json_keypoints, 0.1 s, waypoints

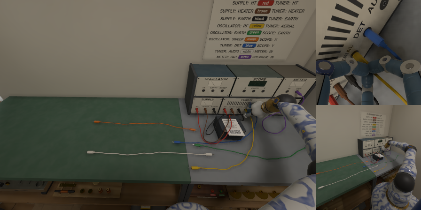R 664 -374 51, 61 1 -79, -79 -1 -61, 0, tips 0 -7 131, 8 3 135, -8 3 135. Base. Head 1 39. Camera 24 153 620, 78 2 -63, 2 -100 0
{"arm": {"points": [590.4, -374.3, 145.6, 671.5, -373.4, 56.6, 655.7, -373.6, 44.4], "thumb": [0.0, -6.9, 131.0], "index": [7.9, 2.9, 134.8], "middle": [-7.9, 2.9, 134.7]}, "base": [0.0, 0.0, 0.000], "head": [0.020, 0.680]}

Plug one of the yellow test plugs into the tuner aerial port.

{"arm": {"points": [599.4, -374.3, 144.8, 686.5, -373.3, 60.7, 660.7, -373.4, 40.4], "thumb": [0.0, 4.2, 121.2], "index": [-17.1, -9.5, 110.8], "middle": [17.1, -9.5, 110.7]}, "base": [0.6, 0.2, 0.001], "head": [0.020, 0.682]}
